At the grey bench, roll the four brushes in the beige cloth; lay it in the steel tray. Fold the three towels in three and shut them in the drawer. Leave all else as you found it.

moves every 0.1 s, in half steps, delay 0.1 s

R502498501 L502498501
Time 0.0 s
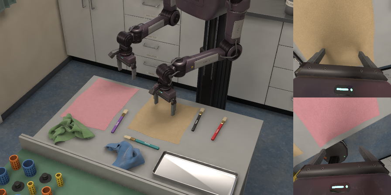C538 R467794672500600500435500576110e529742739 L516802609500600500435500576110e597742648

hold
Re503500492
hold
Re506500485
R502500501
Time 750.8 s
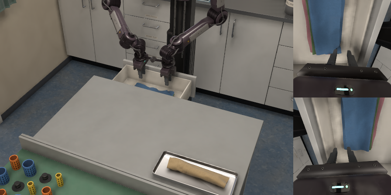C538 R487824712505599511458512410031e444731767 L525824694505599512542487590032e595738733

R503444496485500506500 L504442479488500507500
R505450502485500506500 L509444479487500505503
R509452509486500508500 L513444474487500505500
R513454511486500508500 L517444470490500506503
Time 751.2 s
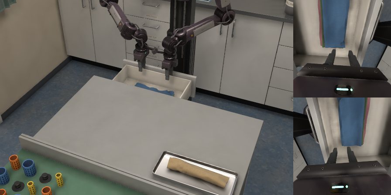C538 R487810710500600499458499409031e440729772 L526810689500600500542500591041e604736730

R515456515485500506500 L525444468490500506500
R513460516487500505500 L526448469489500504500
R510476513493500504500 L516468480
R505492504 L505490493498500501500
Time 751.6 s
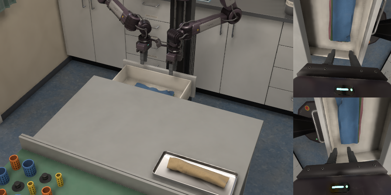C538 R490801713495599489458487410031e436725776 L530798682496600492542509590044e612733728

hold
hold
hold
hold
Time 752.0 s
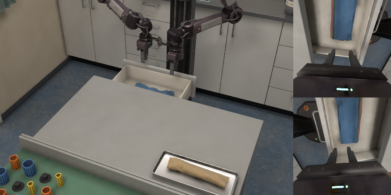C538 R490800713494599488458486410031e436725777 L531797681496600491542510590044e613733728

R513500516495500503500 L512494493498500501503
R524500528490500503500 L524488485497500502500
R527500533489500504500e449462469 L527486483495500503500
R528500535489500504496e457466451 L525488484494500501506
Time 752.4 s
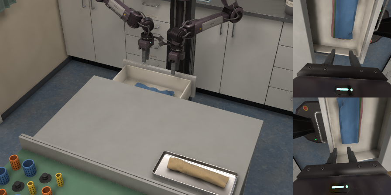C538 R493800716493598484458483411031e431722775 L533796679495599490542511590044e614732730

R527500533489500504500 L524488482494500501500
R526502531489500504500 L523488480
R525504532491500505500 L522490481497500502500
R524506535491500505500 L522490481495498503500
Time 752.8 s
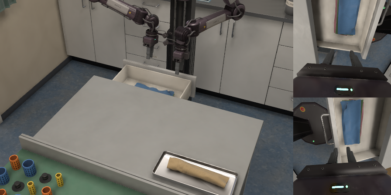C538 R499800723489596476459473413027e424715758 L538793675494599486542515589050e616731733

R532514542491500505500 L529488477495500503500
R541526548493498504500 L534484470493500504504
R543538549495498503500 L534484467493500504500
R539548542495500503500 L534486467492500502506
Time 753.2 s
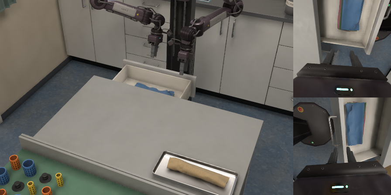C538 R504802729486594470460467415027e432716736 L543791670492598483541519589050e615729741

R528548530497500502500 L533488468494500501500e463500537
R514544517497500502500 L531488469494500501507e455500539
R503540505 L527488471493500504500e455500534
R498536497 L526488472492500502500e456500529
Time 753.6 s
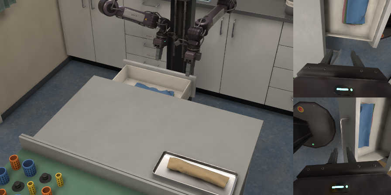C538 R512814737484593466461462416027e444722730 L551788662489597478541525588058e606729750

R493534488 L529490475492498502500e452500524
R490532483 L526490477493498504500e453500522
R493520488 L517494486e471500509
R498506497 L507498496498500501503e492500502
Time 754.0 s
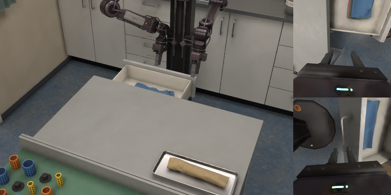C538 R510822734484593466461462416027e445724732 L557786656487595472540530587058e595729756

Le502500499
hold
hold
hold
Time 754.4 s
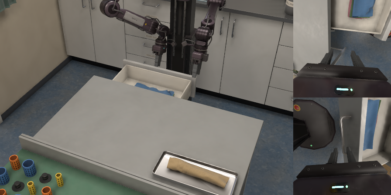C538 R510822734484593466461462416027e445724732 L558786655487595472540531586060e594728756

hold
hold
R498508497500500500497 Le500500500
R496518493
R496522493
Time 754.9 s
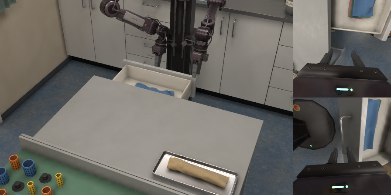C538 R510824733484593466461462416027e445724732 L558786655487595472540531586061e594728756

R498522492
R496522493
R497520495
R498512497
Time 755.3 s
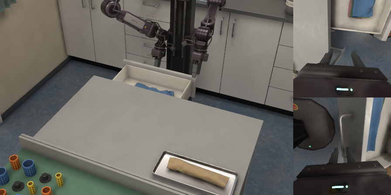C538 R509828731484593466461462416024e446725733 L558786655487595472540531586061e594728756

hold
hold
hold
R501498502500500500475
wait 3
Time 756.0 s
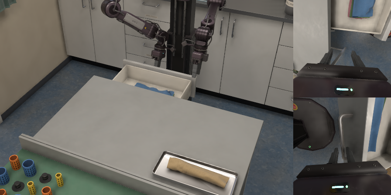C538 R509830731484593466461462416019e446726734 L558786655487595472540531586061e594728756

hold
hold
hold
hold
R501502502500500500500
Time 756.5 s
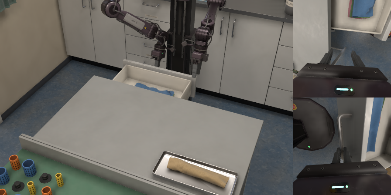C538 R508829730484592465461462416010e446725733 L558786655487595472540531586061e594728756

R498504497498500501500
R495504491497500502500
R492504486495502503500
R488504479494502501500
R486506471492502502500
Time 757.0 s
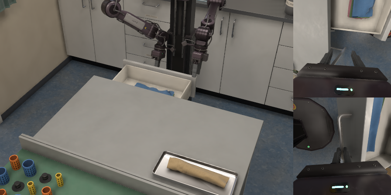C538 R508829730484592465462461416010e447725733 L558785656487595472540531586061e594728756

R481506462490502503500
R478506457489502504500
R477506454488502507500
R476504452488502507500
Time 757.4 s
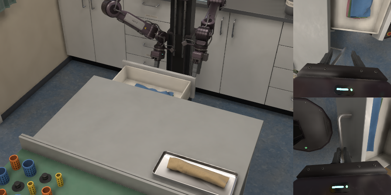C538 R507829727483591461462458418010e447725731 L558785656487595472540531586061e594728756

R476506452488502507500
R475504450488502507500
R475504447488502507500
R474504446488502507500
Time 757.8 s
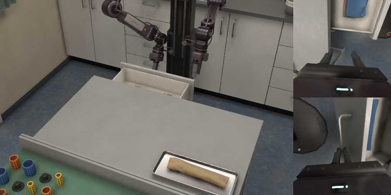C538 R504829721480588456464452420010e448723728 L558785656487595472540531586061e594728756

R475504447490502506500
R475504447490502506500 L499500498
R474504446487502505500
R475504447485502506500
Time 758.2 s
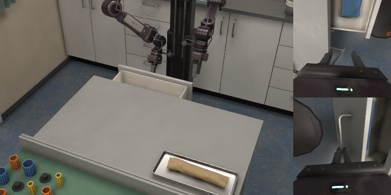C538 R501829714478585452465447423010e448722726 L558785656487595472540531586061e594728756

R474504446483502507500e511500491
R473504444484502509500e506508506
R472504442484502509500e505512513
R472504442483502507500e507512512
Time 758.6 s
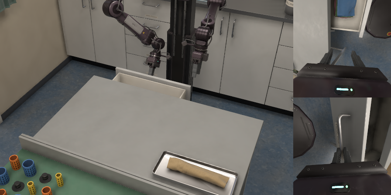C538 R497829707475579445467439428010e450722725 L558785656487595472540531586061e594729756

R472504442485502506500e508510510
R472504442485502506500e508510507
R472504442483502507500e513510507
R472502442483502507500e513510507
